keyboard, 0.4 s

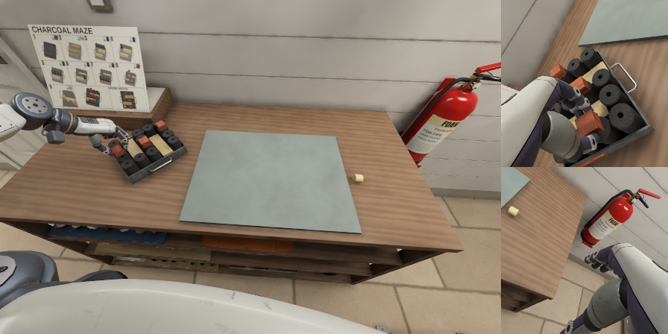R 569 338 121, 0 100 0, 21 0 98, 96, tips 15 -12 123, 21 106 124, 4 106 125, -13 107 122, -28 104 102. L -448 490 458, 0 100 0, -74 0 -68, 25, tips 15 -26 124, 24 -66 125, 7 -66 125, -10 -42 56, -22 -42 51. Base. Head 12 52. Camera 600, 0 79 61, 100 0 0

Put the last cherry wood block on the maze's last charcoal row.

L> f12 e1 x15
